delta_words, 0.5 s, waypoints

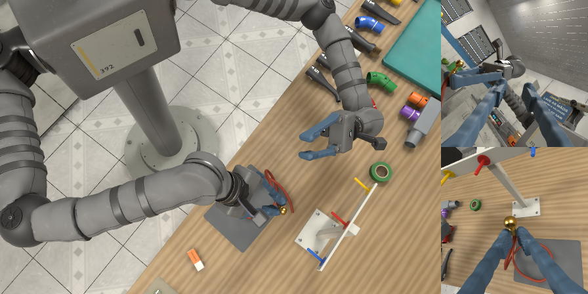R 116 785 101, 65 75 -9, -46 29 -84, 9. L 184 720 223, -75 -51 -43, -4 -61 79, 26. Camera 1025, -1 96 29, 100 2 0

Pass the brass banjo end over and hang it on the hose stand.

R right 19 down 10 near 45 tipnear 7 cw 10 tipleft 9 close 1 L right 0
